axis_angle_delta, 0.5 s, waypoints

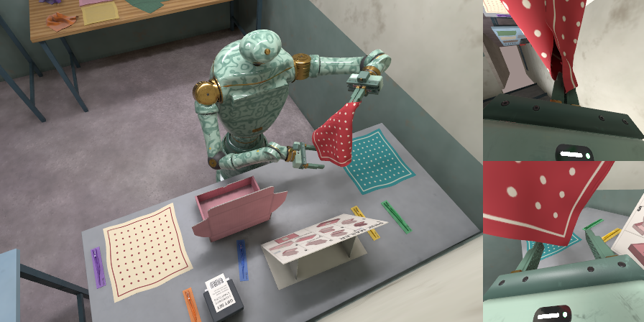R 517 126 1011, 42 90 -14, 90 -43 -1, 81. L 514 175 1322, 54 -82 -19, 81 44 38, 2. Base. Camera 1018 -470 2039, -50 22 -84, 39 92 1

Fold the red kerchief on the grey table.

right position: 0.0 0.0 0.0; rotation: -0.58 -0.65 0.49 0.1
left position: 0.0 0.0 0.0; rotation: -0.89 0.18 0.42 0.1; gripper: 0.0
base: 0.0 0.0 0.0
